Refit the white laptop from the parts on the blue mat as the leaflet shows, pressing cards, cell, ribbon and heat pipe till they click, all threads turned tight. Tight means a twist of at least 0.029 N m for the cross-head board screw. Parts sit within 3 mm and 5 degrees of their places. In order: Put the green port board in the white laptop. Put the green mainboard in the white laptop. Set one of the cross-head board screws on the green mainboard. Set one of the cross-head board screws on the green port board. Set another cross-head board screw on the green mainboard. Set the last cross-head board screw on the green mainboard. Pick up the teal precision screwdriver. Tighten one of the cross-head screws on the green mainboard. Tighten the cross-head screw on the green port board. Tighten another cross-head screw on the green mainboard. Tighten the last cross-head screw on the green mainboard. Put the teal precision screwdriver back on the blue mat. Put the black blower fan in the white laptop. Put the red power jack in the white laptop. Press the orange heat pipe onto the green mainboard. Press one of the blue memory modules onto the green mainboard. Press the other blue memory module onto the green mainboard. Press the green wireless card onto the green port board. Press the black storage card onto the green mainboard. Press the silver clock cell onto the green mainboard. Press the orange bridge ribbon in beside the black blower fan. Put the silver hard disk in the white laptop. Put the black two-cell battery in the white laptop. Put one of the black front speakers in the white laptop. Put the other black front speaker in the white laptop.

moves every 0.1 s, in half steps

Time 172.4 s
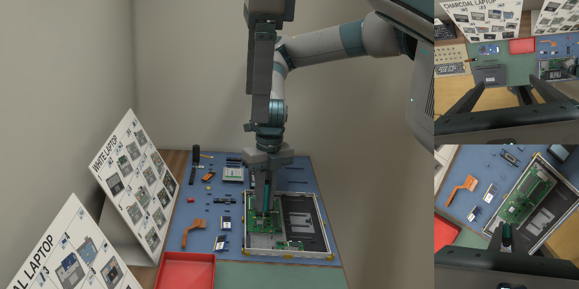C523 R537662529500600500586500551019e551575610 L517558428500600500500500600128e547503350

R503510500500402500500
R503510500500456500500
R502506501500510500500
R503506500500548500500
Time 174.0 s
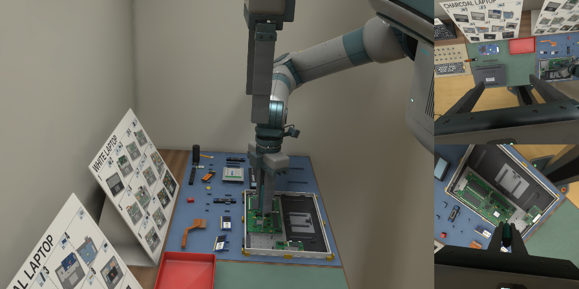C523 R537663529500600500535500406019e560589610 L517558428500600500500500600128e547503350

R503504500499646502500e528540494
R503504500499608502500
hold
hold
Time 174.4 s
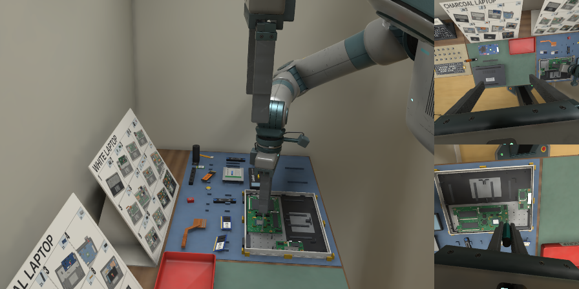C523 R537663529500600500472500404019e563594609 L518558428500600500500500600128e547503350

hold
hold
hold
R503504500500552500500
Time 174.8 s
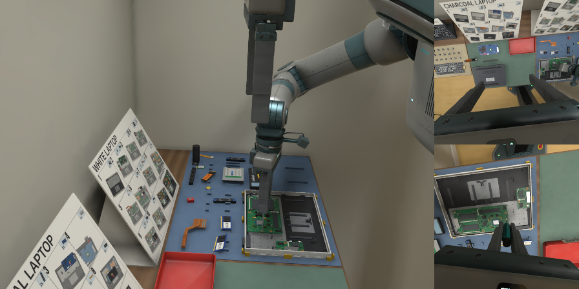C523 R537663529500600500469500405019e563594609 L517558428500600500500500600128e547503350

R503504500500602500500
R503504500500642500500
R503504500500648500500e531546487
R502504501499612502500
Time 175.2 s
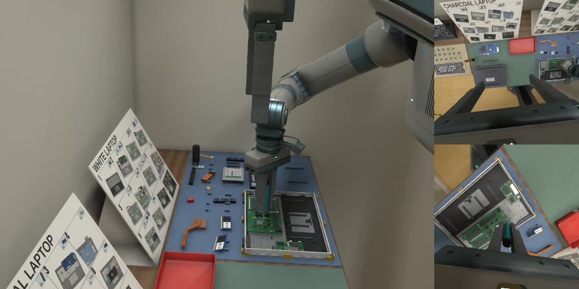C523 R537663528500600501420500440019e567600607 L517558428500600500500500600128e547503350

R502504501499566502500
hold
hold
hold
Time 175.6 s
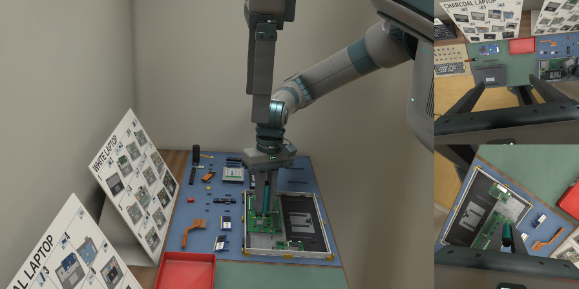C523 R537663529500600500407500464019e569602607 L518558428500600500500500600128e547503350

hold
hold
R503502500500488500500
R503500500500476500500
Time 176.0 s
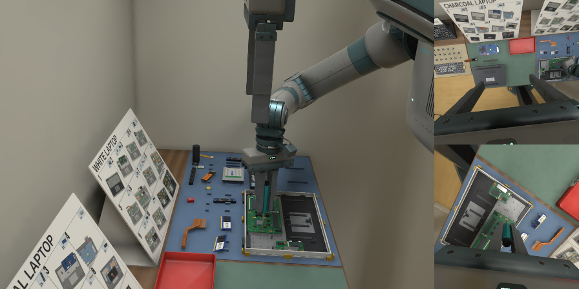C523 R537663529500600500408500462019e569602607 L518558428500600500500500600128e547503350

R503496500500476500500
R502488501500484500500
R503476503500486500500
R505464507500480500500
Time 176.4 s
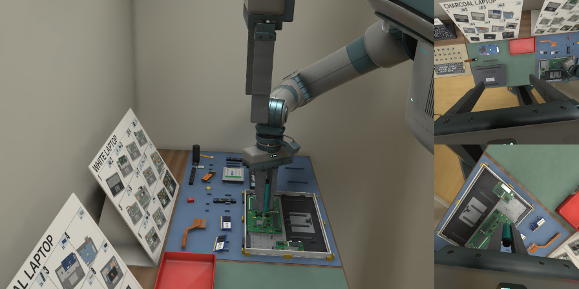C523 R537661529500600500412500452019e568601607 L517558428500600500500500600128e547503350

R507468516500450500500
R510478529500418500500
R514488537500394500500
R514492540500382500500e505442542
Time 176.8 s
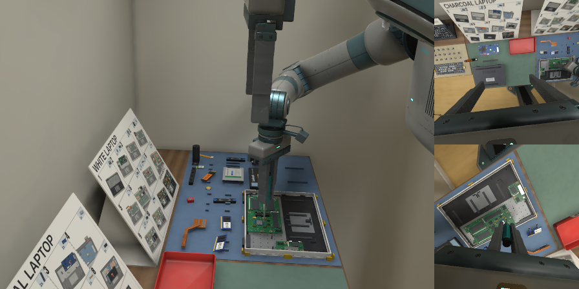C523 R538658533500600500441500419019e567595612 L517558428500600500500500600128e547503350

R516492541500378500500
R516492541500376500500
R517492539501376498500
R517492539501376498500
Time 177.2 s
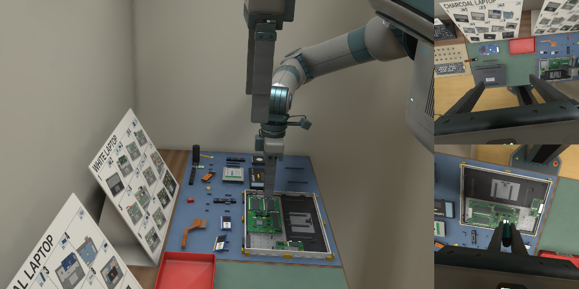C523 R540657539500600500497500400019e569586618 L517558428500600500500500600128e547503350

R514492540500374500500
R514494540500374500500
R514494540500374500500
R516496541500374500500
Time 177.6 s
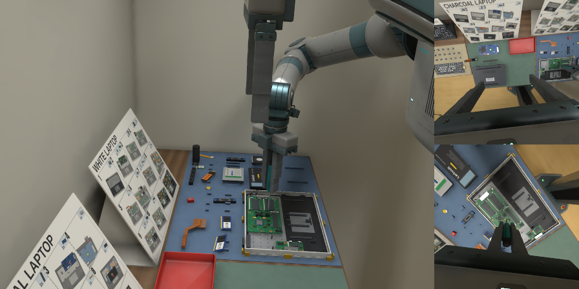C523 R542656546500600500569500427019e572579624 L517558429500600500500500600128e547503350

R516496541500376500500e520454529
R516498541500376500500e521454528
R516498541500376500500
R516500541500374500500
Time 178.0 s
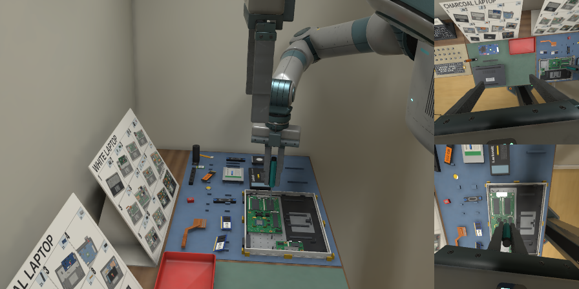C523 R545656553500600500599500488019e576571629 L517558429500600500500500600128e547503350

R517502539500374500500
R514502540500374500500
R514502540500374500500
R514502540500374500500
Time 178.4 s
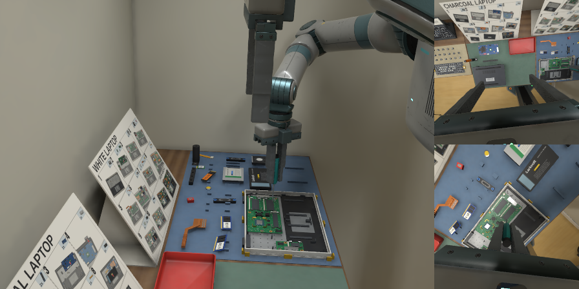C523 R546657558500600500588500547019e581566632 L517558429500600500500500600128e547503350

R514504540500374503500
R516506541502374501500
R516506541500376500500
R516506541500376500500e527472514
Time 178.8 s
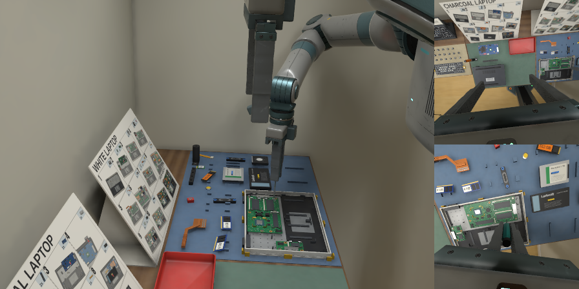C523 R549658565500600500538500593019e587562635 L517558429500600500500500600128e547503350

R514504540500376500500e527472514
R516504538500380500500e526472513
R514504534500392500500
R511504527500408500500
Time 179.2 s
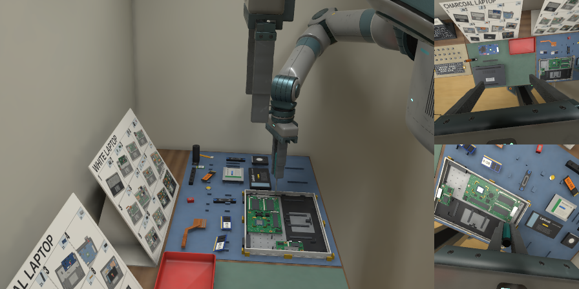C523 R551659572500600500466500594019e592558638 L517558429500600500500500600128e547503350

R509506520500432500500
R507506511500454500500
R505504507
R503502503500488500500
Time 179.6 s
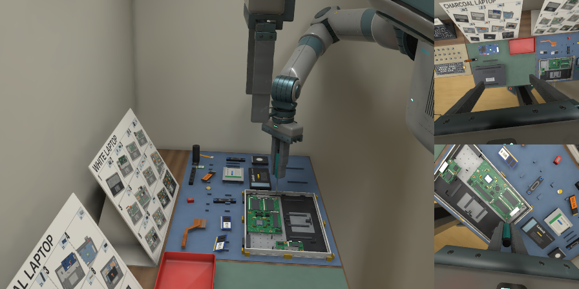C523 R551660574500600500444500583019e594557639 L517558429500600500500500600128e547503350

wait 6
R503496497
hold
hold
hold
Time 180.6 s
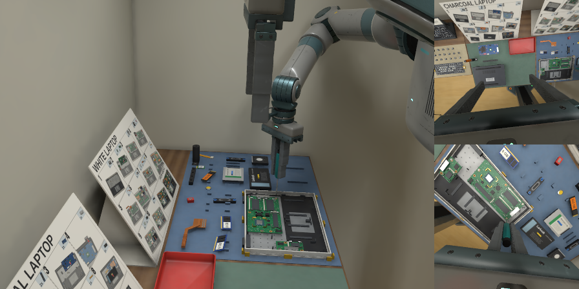C523 R551660574500600500442500582019e594557639 L517558429500600500500500600128e547503350

R503504497500506500500
R503510497500510500500
R503516497500504500500
R501518498
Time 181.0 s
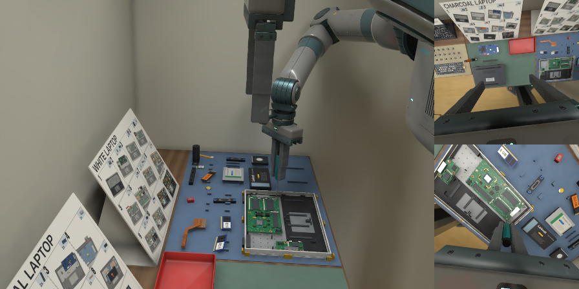C523 R552661574500600500445500584019e593557639 L517558429500600500500500600128e547503350

R501514498502514501500
R503508497500538500500
R501506498500558500500
R501506498499572502500
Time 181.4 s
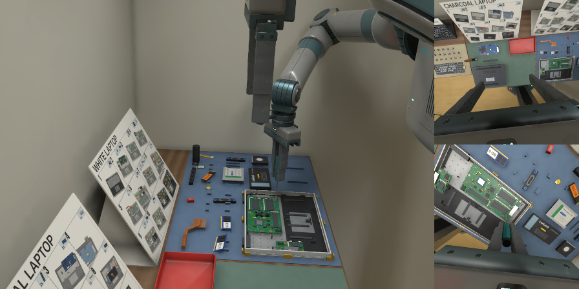C523 R551662574500600501463499593019e593558638 L518558428500600500500500600128e547503350

R501506498499596502500
R501506498499622502500
R501506498499640502500
R501506498499646502500
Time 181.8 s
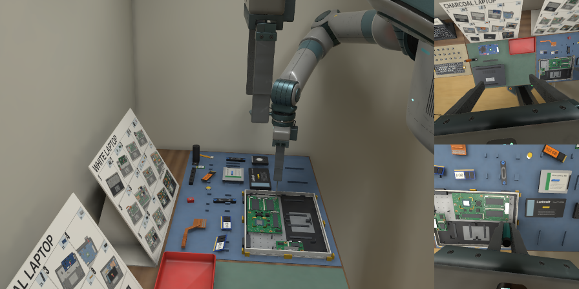C523 R551662574500600500526500596019e594559638 L518558428500600500500500600128e547503350

R501506498499614502500
R501506498500570500500
hold
hold
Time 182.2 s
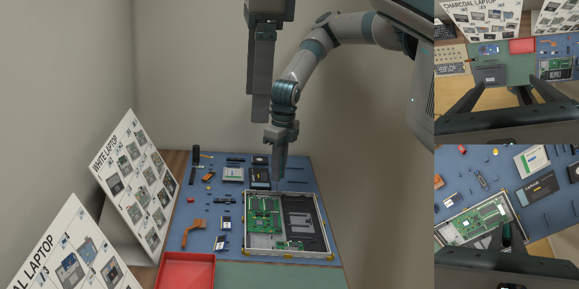C523 R551663574500600500561499579019e595560638 L518558429500600500500500600128e547503350

hold
hold
R501504498499548502500e496498499
R501504498499596502500
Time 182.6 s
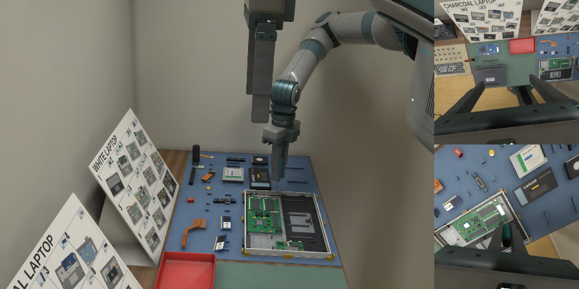C523 R551663574500600501571500571019e594560638 L518558428500600500500500600128e547503350

R501504498499634502500
R501504498499648502500
R501504498500652500500
R501504498500654500500
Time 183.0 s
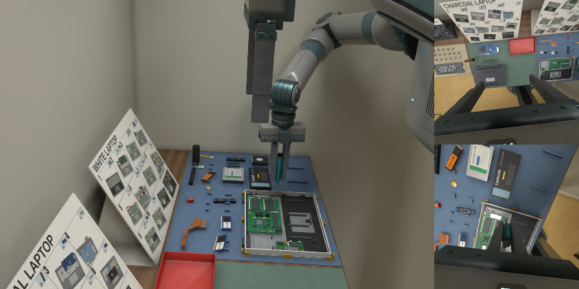C523 R551663574500600500600500499019e595561638 L518558429500600500500500600128e547503350

R503504497500656500500
R503504497499656502500
R503504497499656502500e503506500
R503504497499656502500
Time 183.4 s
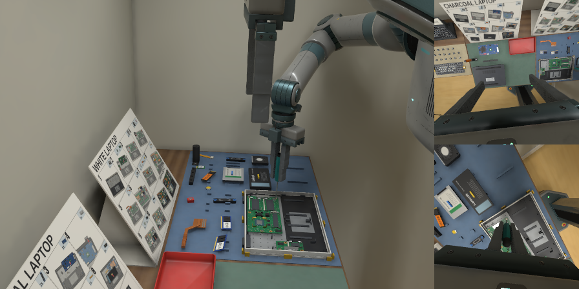C523 R552663574500600500564500423019e596563638 L518558429500600500500500600128e547503350

R503504497499656502500
R501504498500656500500
R501504498500654500500
R501504498499654502500
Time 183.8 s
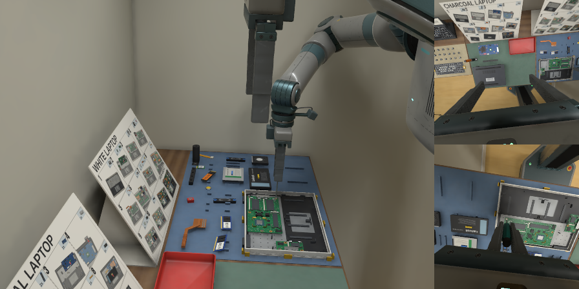C523 R551663574500600501485501401019e597564638 L517558428500600500500500600128e547503350

R501504498499656502500
R501504498499656502500e501506498
R501502498499648502500
R501496498499628502500
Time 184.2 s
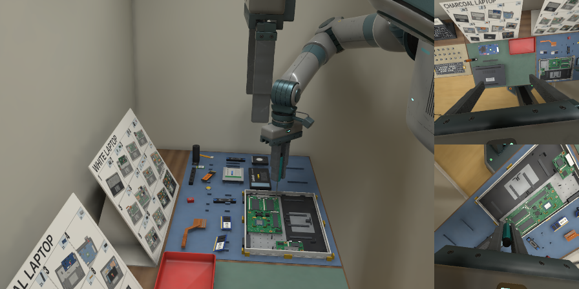C523 R551663574500600500416500445019e598565638 L518558429500600500500500600128e547503350

R503492497500584500500
R503490497500506500500
R503492497500430500500
R501494498500378500500
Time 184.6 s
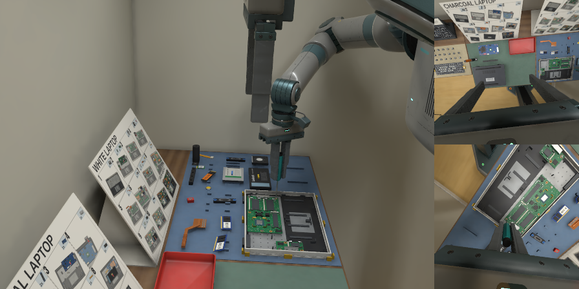C523 R551662574500600500416500447019e598565638 L517558429500600500500500600128e547503350

R503496500500358500500
R501498498500352500500
R501498498500350500500
R501498498500348500500e490492500
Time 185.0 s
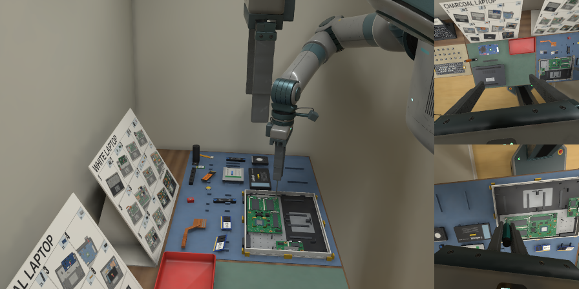C523 R551662574500600500481500402019e598564638 L517558429500600500500500600128e547503350

R503498500500348500500
R503498500500348500500
R503498500500348500500
R503498500500346500500
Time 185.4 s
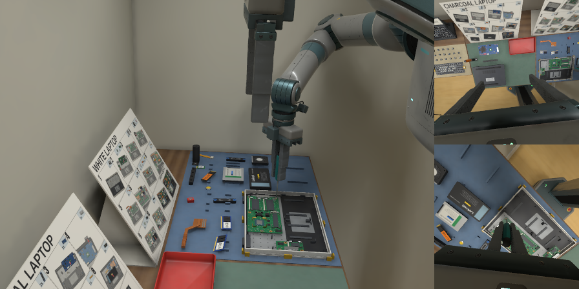C523 R552662574500600500552500415019e597562639 L517558429500600500500500600128e547503350

R500498500500346500500
R501498498502346501500e487494497
R501498498502348501500
R500496497500348500500
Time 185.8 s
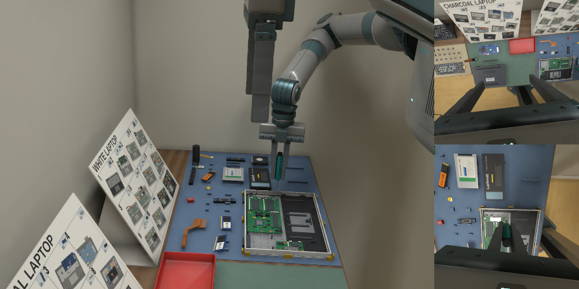C523 R551662574500600500600500494019e596561639 L517558429500600500500500600128e547503350

R501498498500348500500
R501498498500348500500
R503498500500348500500
R501498498500348500500e490490500
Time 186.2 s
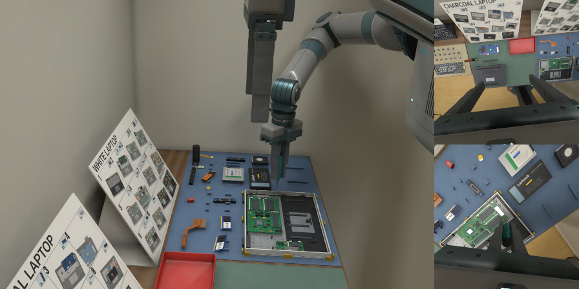C523 R551662574500600500571500570019e595560639 L517558429500600500500500600128e547503350

R501498498500346500500
R501498498500346500500
R503498497500346500500
R503498497500352500500
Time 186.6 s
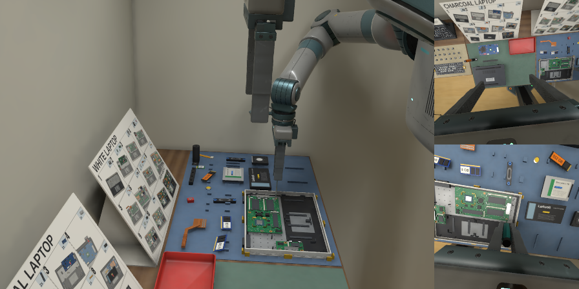C523 R551662574500600500505500600019e594559638 L517558429500600500500500600128e547503350

R504506498500372500500
R501510498500404500500
R501510498500462500500
R501506498500514500500
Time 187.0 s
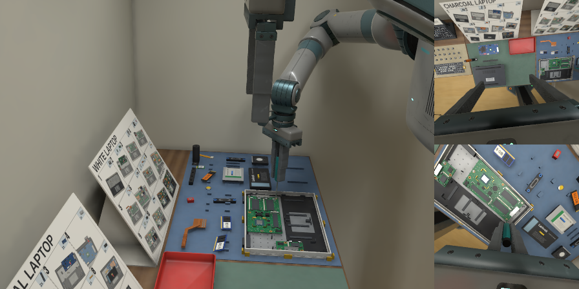C523 R551663574500600501450499586019e593559638 L518558429500600500500500600128e547503350

R501504498499550502500
R501504498499572502500
R501504498499600502500e498504499
R501504498499626502500
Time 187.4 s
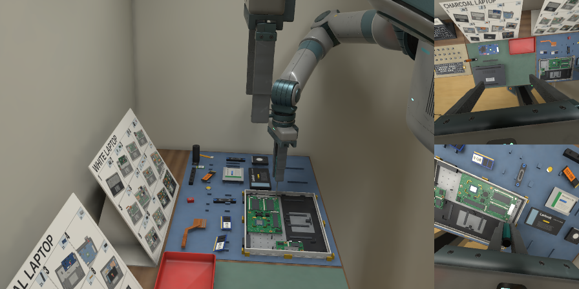C523 R551663574500600500480500598019e594559638 L518558429500600500500500600128e547503350

R501504498499644502500
R501504498499652502500
R501504498500656500500
R501504498500656500500
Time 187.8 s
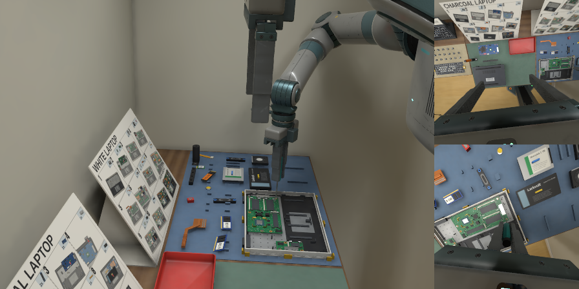C523 R551663574500600500556500583019e595560638 L518558429500600500500500600128e547503350

R501504498500658500500
R503504497499658502500e501506498
R503504497499658502500
R503504497499656502500
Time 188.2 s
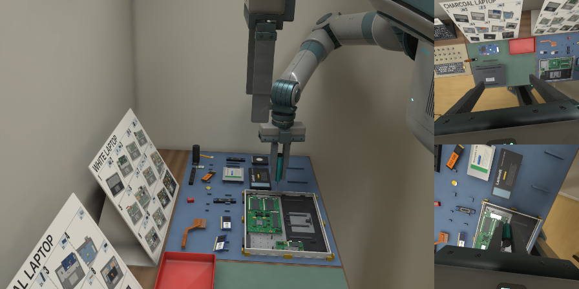C523 R551663574500600500599500511019e595561638 L518558429500600500500500600128e547503350

R501504498499656502500
R501504498500656500500
R501504498500658500500
R503504497500658500500
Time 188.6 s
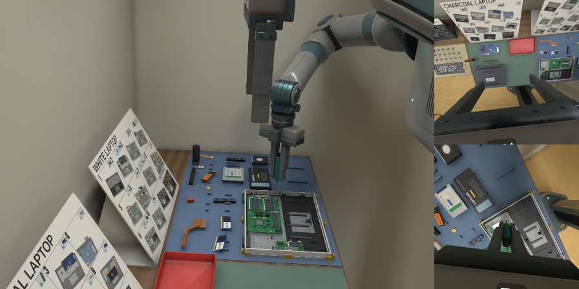C523 R551663574500600501574500433019e596563638 L518558429500600500500500600128e547503350

R503504497499658502500
R503504497499656502500e503506500
R503504497499656502500
R501504498499656502500
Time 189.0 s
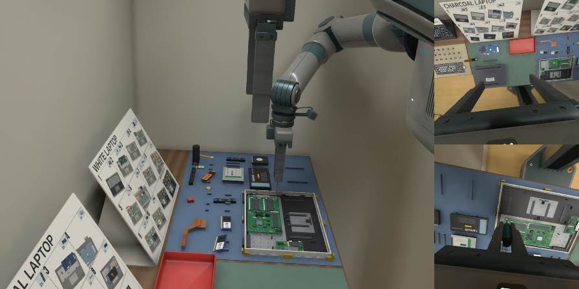C523 R551663574500600501487501401019e597564638 L518558429500600500500500600128e547503350

R501504498499658502500
R501504498499658502500
R501504498499646502500
R503504497499604502500
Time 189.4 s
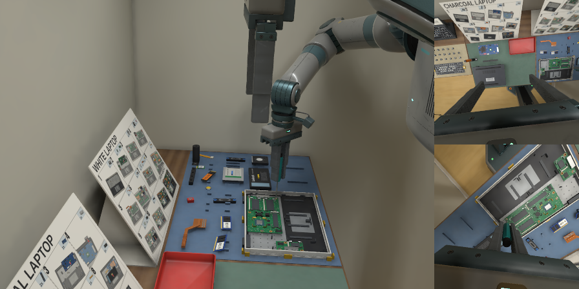C523 R551663574500600501418500442019e598565638 L518558428500600500500500600128e547503350

R503504497499560502500
hold
hold
hold
